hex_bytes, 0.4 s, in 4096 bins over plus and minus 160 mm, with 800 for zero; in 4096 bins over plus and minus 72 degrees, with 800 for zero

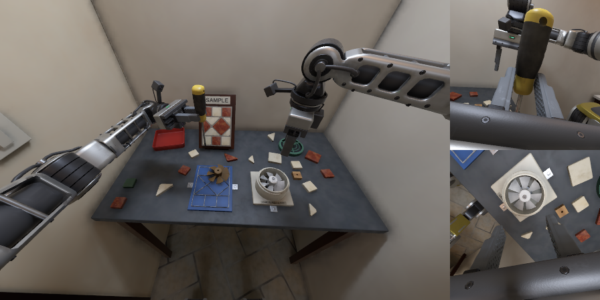R 176 287 311, -1 100 1, 43 0 90, 56. L -75 232 377, 89 -22 -39, -40 0 -92, 27. Base. Head 0 45. Camera 525, 0 71 71, 100 0 0

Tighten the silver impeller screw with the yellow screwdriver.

7FD7F87F58048007F57D5800800800800800800FFF800800800800800
